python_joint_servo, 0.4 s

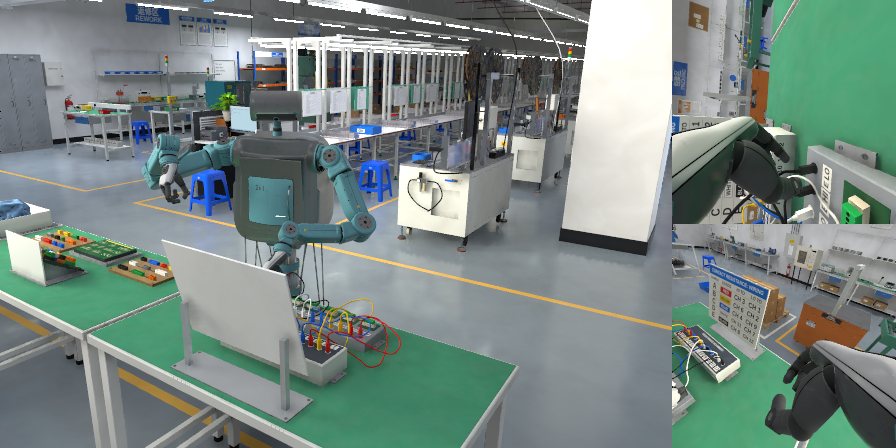R joints 74 38 -45 104 68 -88 65, 521 -131 384, -12 45 -88, 99 -1 -14, 10, tips 18 29 107, 17 65 108, 6 44 74. L joints 30 36 -53 110 2 -68 9, 493 199 90, 35 46 -82, -78 63 3, 14, tips 15 -26 124, 15 -68 126, 7 -43 74. Torso joints 380. Base. Camera 2000 950 832, -90 -32 -28, -34 94 1
right.servo_j([1.295, 0.667, -0.790, 1.819, 1.180, -1.543, 1.129])
right.gripper.move(0.010)
right.move_thumb(0.018, 0.029, 0.107)
right.move_index(0.017, 0.065, 0.108)
right.move_middle(0.006, 0.044, 0.074)
left.servo_j([0.519, 0.626, -0.919, 1.921, 0.027, -1.188, 0.149])
left.gripper.move(0.014)
left.move_thumb(0.015, -0.026, 0.124)
left.move_index(0.015, -0.068, 0.126)
left.move_middle(0.007, -0.043, 0.074)
torso.move(0.380)
base.move(0.000, 0.000, 0.000)

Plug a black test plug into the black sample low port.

right.servo_j([1.297, 0.667, -0.790, 1.818, 1.181, -1.545, 1.129])
right.gripper.move(0.011)
right.move_thumb(0.018, 0.029, 0.106)
right.move_index(0.017, 0.065, 0.107)
right.move_middle(0.006, 0.044, 0.073)
left.servo_j([0.554, 0.641, -0.878, 2.177, 0.128, -1.449, 0.186])
torso.move(0.379)
